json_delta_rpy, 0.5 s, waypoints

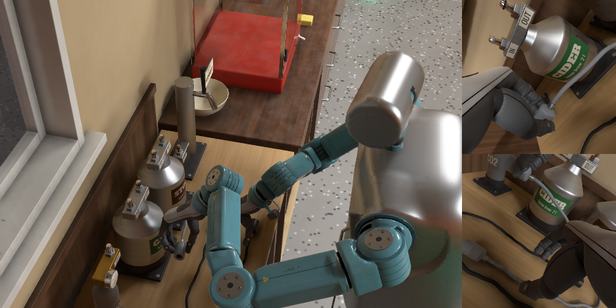R 439 21 830, -2 24 -97, 100 5 0, 51, tips 15 14 124, 21 80 126, 4 80 125. L 547 137 910, -2 34 -94, -100 -7 0, 20, tips 14 -25 125, 18 -60 126, 3 -59 125. Base. Camera 196 1080 2148, 17 -71 -68, -97 -24 1

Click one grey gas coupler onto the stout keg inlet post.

{"right": {"position": {"x": -0.5, "y": 61.8, "z": -11.5}, "rotation": {"roll": 0.1, "pitch": -0.2, "yaw": 0.0}, "grip": 0.53, "thumb": {"thumb_x": 0.2, "thumb_y": 0.3, "thumb_z": 0.1}, "index": {"index_x": 0.0, "index_y": 0.2, "index_z": 0.0}, "middle": {"middle_x": 0.0, "middle_y": 0.6, "middle_z": 0.3}}, "left": {"position": {"x": 0.0, "y": -0.2, "z": 26.2}, "rotation": {"roll": 0.0, "pitch": 0.0, "yaw": -0.4}, "grip": 0.05, "thumb": {"thumb_x": 1.9, "thumb_y": -35.2, "thumb_z": -14.1}, "index": {"index_x": 2.1, "index_y": 24.9, "index_z": -11.2}, "middle": {"middle_x": 1.2, "middle_y": 8.7, "middle_z": -4.4}}, "base": {"forward": -0.4, "left": -0.4, "turn_left": 0.0}}
